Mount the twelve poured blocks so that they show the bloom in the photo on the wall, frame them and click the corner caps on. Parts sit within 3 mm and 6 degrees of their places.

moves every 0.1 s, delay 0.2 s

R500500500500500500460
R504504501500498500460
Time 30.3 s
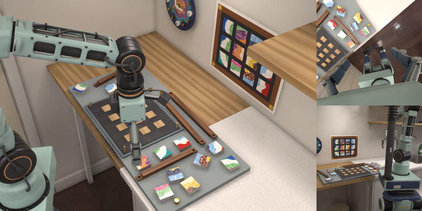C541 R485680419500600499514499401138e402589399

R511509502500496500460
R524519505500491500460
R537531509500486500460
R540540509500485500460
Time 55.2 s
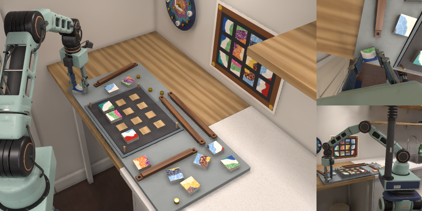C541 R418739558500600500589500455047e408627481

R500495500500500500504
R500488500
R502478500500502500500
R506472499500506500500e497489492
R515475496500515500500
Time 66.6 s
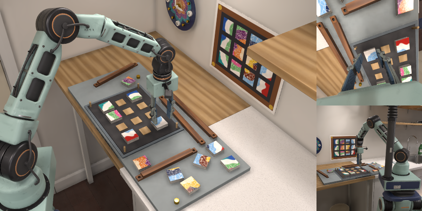C541 R506728498500600500411500454051e435617465

R539500452500530500500
R539500452500530500500
R539500453500529500500
R537500455500528500500
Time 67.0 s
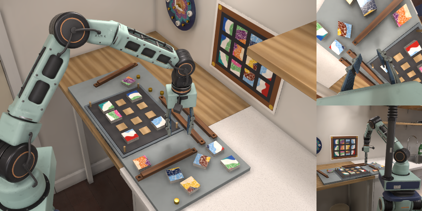C541 R522728478500600500400500495057e443618461

R532502461500525500500
R523508472499517500500
R513512483499510499500e511512502
R506514493
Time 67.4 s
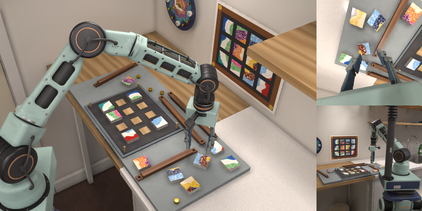C541 R536729459499600500406499534057e455623457

R501512499500501499500
hold
hold
hold
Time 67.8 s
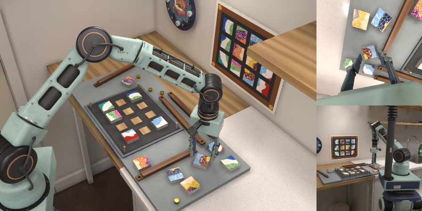C541 R539734456499600500408499540057e458627458

R500506500
R500511500
R500512500
R500509500
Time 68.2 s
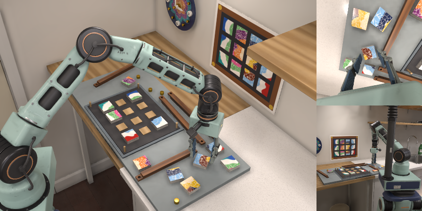C541 R539736457500600500408500540057e459628458

R500506500
R500504500500500500486
hold
hold
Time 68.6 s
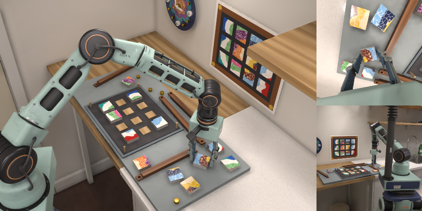C541 R539739456500600500408500540057e460630458

hold
hold
R500500500500500500493
R500499500500500500504
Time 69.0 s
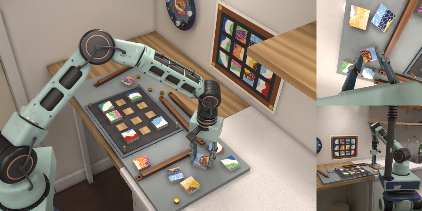C541 R539740456499600500408500540047e460630458

R500494500
R499488500
R498479501500499500500
R495472503500498500500
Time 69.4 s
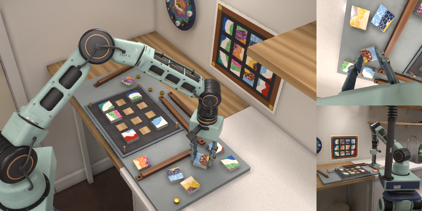C541 R539738457500600500408500540047e460629458

R485475509500494501500
R474482515500490501500
R462491521499486500500
R454497526499482500500
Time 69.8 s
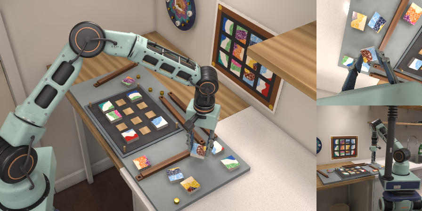C541 R534727459499600500406499534047e455623457

R449500529500480500500
R449500529500480501500
R450500528500480501500
R450500529500480501500e469487498
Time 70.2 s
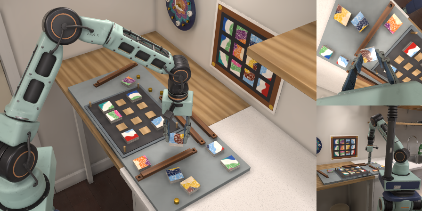C541 R514726471501600500400501507047e440613458

R448500529500481501500e469488498
R448500529500481501500
R450500528500480501500
R451500528500480501500
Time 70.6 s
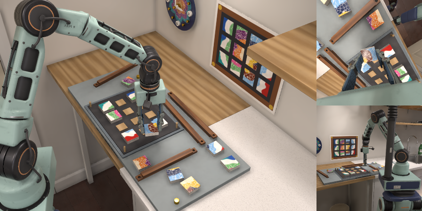C541 R492726484500600499403500477047e426607456

R456500526500483500500
R464503520500486500500
R476510513500491501500
R487517507500495501500
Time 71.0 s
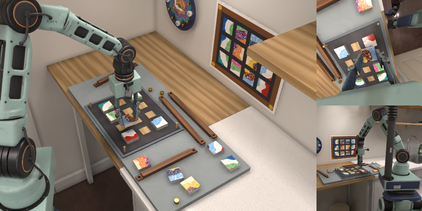C541 R472726496501600499413500451047e416603454

R495517503
R499513501
R500508500
R501505500
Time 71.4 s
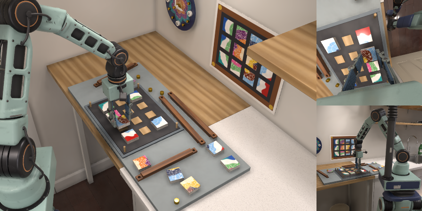C541 R467732499500600499416499445047e414605457

hold
hold
hold
R500504500
R499508500501500500500
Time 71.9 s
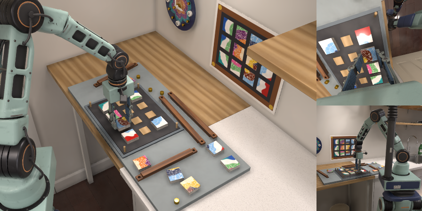C541 R467734499500600499416499446047e415606458

R499509500
R500506500
hold
hold
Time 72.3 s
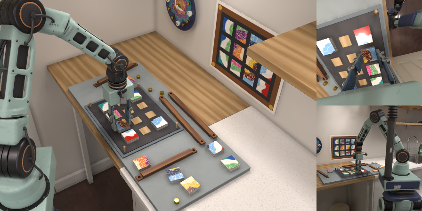C541 R466737499500600500416500445047e416606459

R500500500
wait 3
R500500500500500500510
R500500500500500500504
hold
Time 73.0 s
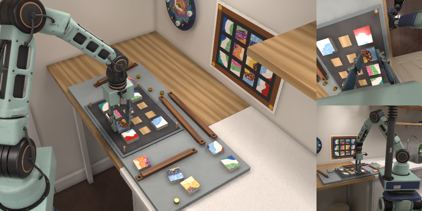C541 R466737499500600500416500446047e416607459

hold
R500498500
R500493500
R501487499
R504480496
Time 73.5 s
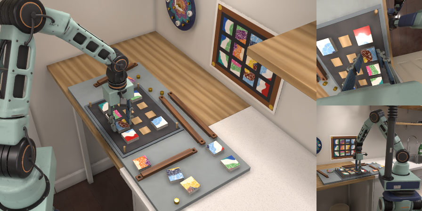C541 R466737499500600500416500446051e416606459

R509479490500501500500
R517486480500503500500
R525494470499504501508
R533498463499505501500
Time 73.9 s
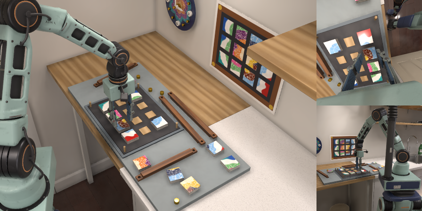C541 R468729497500600500416500446051e415603454

R537499459500506500500
R538500456500506499500
R538501456500506499500
R538501456500506500500
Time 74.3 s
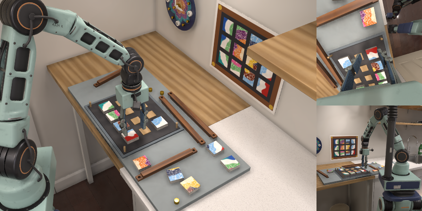C541 R482728481499600500412499453059e422602450

R538500457499506500500
R538500457499506500500
R536500458499505499500
R533500462500505499500e521508498
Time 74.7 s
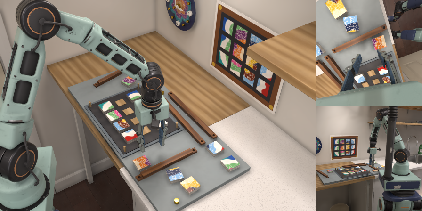C541 R498728462499600500408499461059e431603446

R527502469500505499500e520509499
R518509479
R511513488499501500500
R505513495
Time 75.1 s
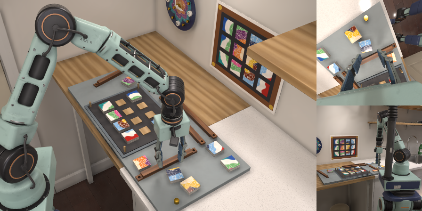C541 R512728445499600500405499468059e441606445

R501510499
R499505500
hold
hold
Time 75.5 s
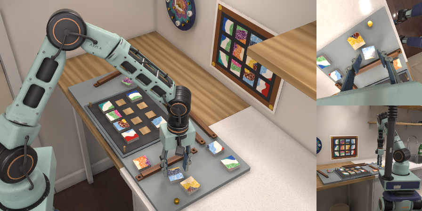C541 R515734442499600499405499469059e446609445

R500506501500501499500
R500511500
R500512500
R500509500
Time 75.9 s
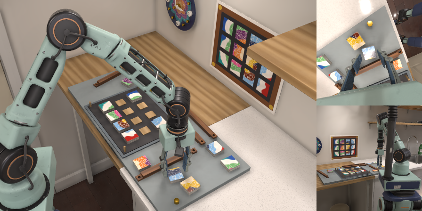C541 R515735442500600500405500469059e446609446

R499506500
R500503500501500500484
hold
hold
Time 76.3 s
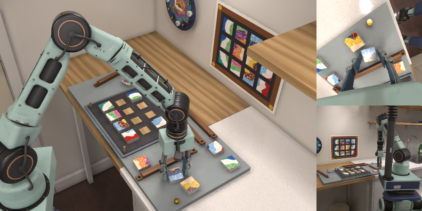C541 R515739442500600499405500470059e448611447

hold
R500500500500500500493
hold
R500499500
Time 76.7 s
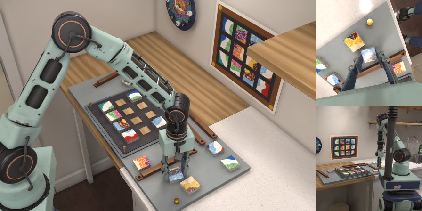C541 R515739442500600500405500470047e449611446

R500494500
R500488500
R499478503500498500500
R497471508500494500500
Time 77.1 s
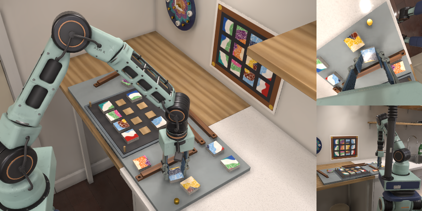C541 R515738442500600500405500470047e448610446

R494475520499486500500
R490484534499476500500
R486493547499467500500
R484498555500461500500
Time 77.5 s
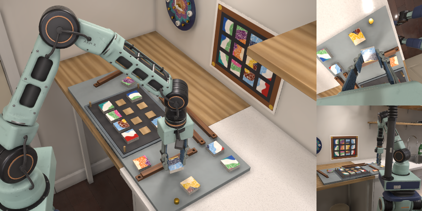C541 R514728446500600500408500460047e442606444

R483500558500458501500
R483501558500458501500
R483500559501458500500e496507514
R482500559501458500500e497508516
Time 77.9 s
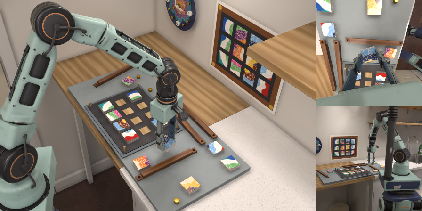C541 R507726469500600499444499417047e438606447

R482500560501458500500
R483500557501460500500
R484501553501462500500
R487503544501468500500
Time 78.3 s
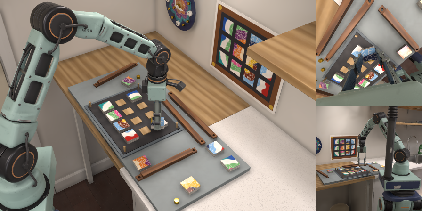C541 R500726495500600499505499400047e437609454

R491509531501478500500
R495516517501488501500
R498517507501495500500
R501514501
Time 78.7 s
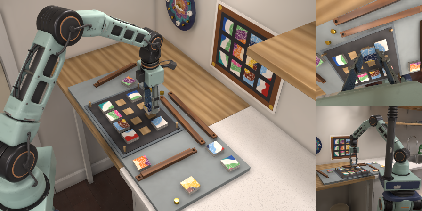C541 R494728514500600499550499414047e439615460

R500509499500500500500
R500505500
hold
hold
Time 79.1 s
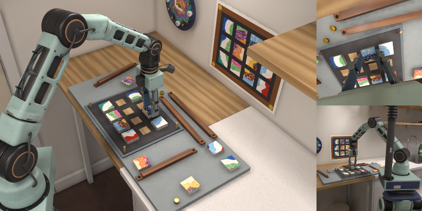C541 R494734516500600500554500416047e441618463

hold
R500504499
R500509499
R500509500
R500506500
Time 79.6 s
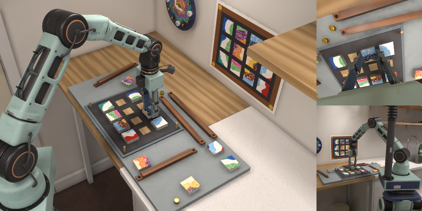C541 R494735516500600500554500416047e441618463

hold
hold
R500500500
hold
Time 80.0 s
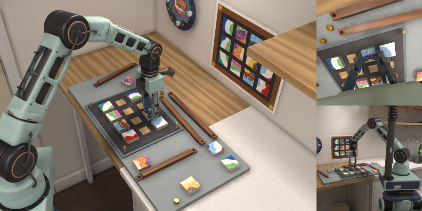C541 R494737516500600500554500416047e442619464

hold
hold
R500500500500500500510
R500500500500500500505
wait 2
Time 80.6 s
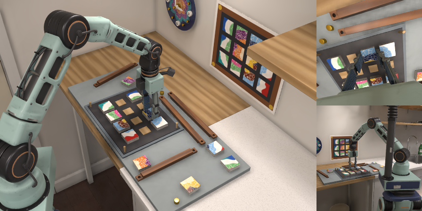C541 R494737516500600500554500416052e441619464

R500498500
R500493500
R502486499
R506480495
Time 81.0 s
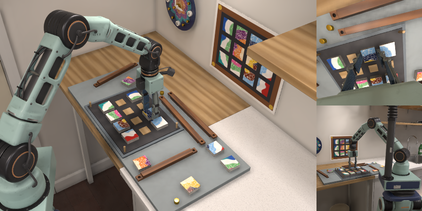C541 R494737516500600500554500416052e441619464

R513480489
R523486481500501500500
R532494472500501500507
R540498465
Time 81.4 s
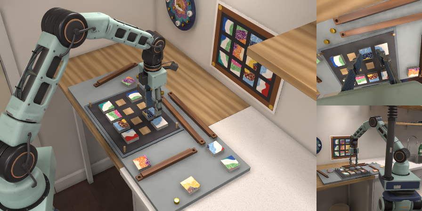C541 R498729512500600500554500416052e441616460

R544500461500501500500
R544501461
R545501461
R545500461500501500500
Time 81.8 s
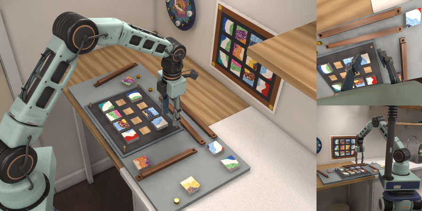C541 R515728497500600500553500415059e449616454

R545500460
R545500461
R545500461499501499500
R545500461
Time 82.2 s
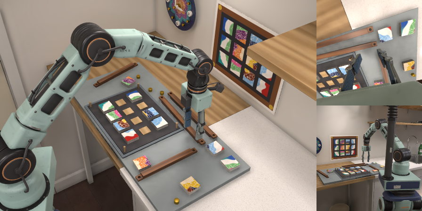C541 R535728479499600500552501415059e460621447

R544500462500501499500
R541500464
R534503470500501500500
R524508479
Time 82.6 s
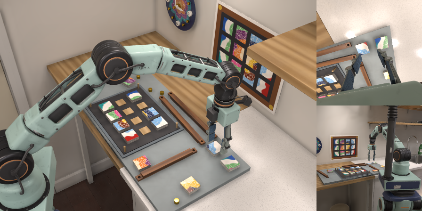C541 R554728462500600500551500414059e472629440

R514513489
R506513496
R501511499
hold
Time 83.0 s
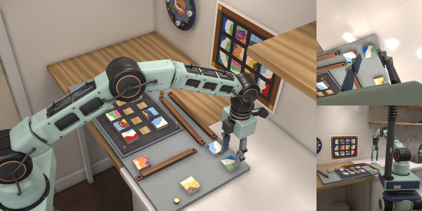C541 R563732453499600500550501413059e480638435

hold
hold
hold
R500506501
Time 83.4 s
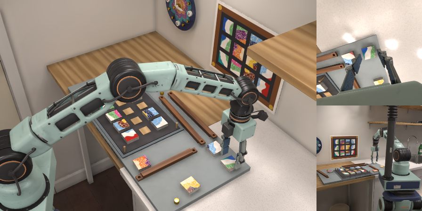C541 R563734453499600500550500413059e481639435

R500511501
R500513500
R500510500
R500506500
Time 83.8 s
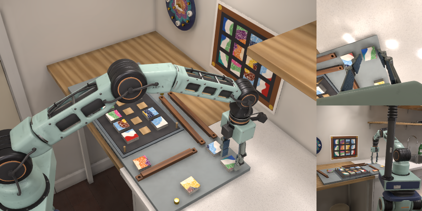C541 R563737454499600500550500413059e481640436

R500503500500500499484
hold
hold
hold
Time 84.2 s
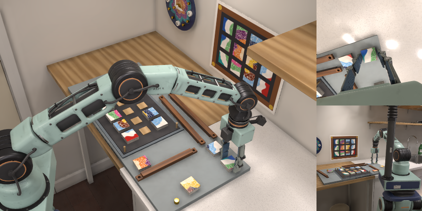C541 R563739454500600500550500413051e481641436

R501499500
R500494500500500500493
R499488500500500500504
R498478502e494491503
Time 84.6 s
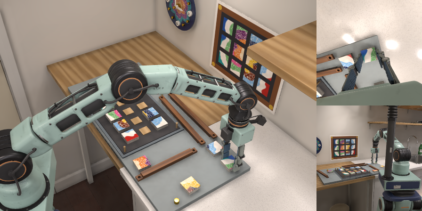C541 R563739454500600500550500413047e481641436

R494472505
R484475513
R473483520
R463492529
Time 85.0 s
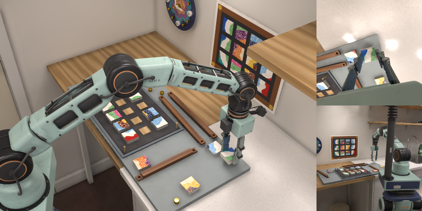C541 R561729455501600500550500413047e478637437

R456497535500499501500
R453499537
R453500537
R452500537
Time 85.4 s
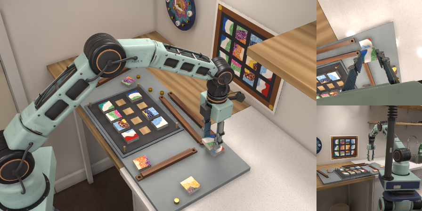C541 R544726469501600500551500414047e468625442

R452500538500499501500
R453500537
R453500537
R453500537500499500500
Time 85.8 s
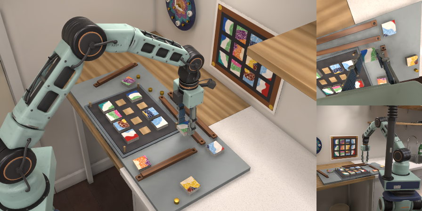C541 R524726486500600500552500414047e455617448

R453500537
R453500537500499501500
R453500537
R453500537e476499515
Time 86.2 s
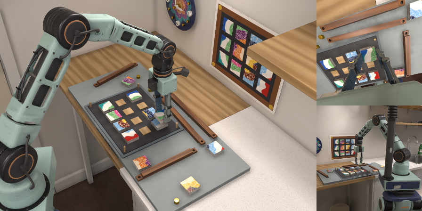C541 R503726502501600500553499415047e444613453

R453500537
R453500538500499500500
R454500537
R458501533501499501500
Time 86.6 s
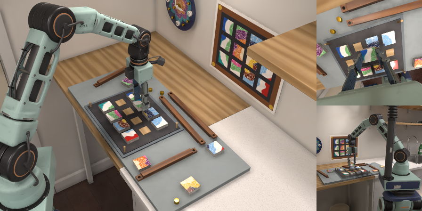C541 R482726519500600499553499415047e434612460

R465503527
R476509519
R486516510
R495518504
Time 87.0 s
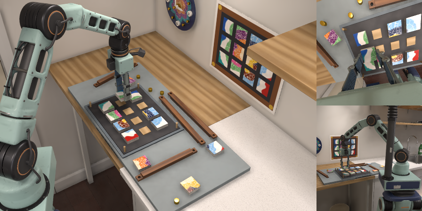C541 R466727533500600500554500416047e427614465

R499514501
R500509500
R500505500
hold
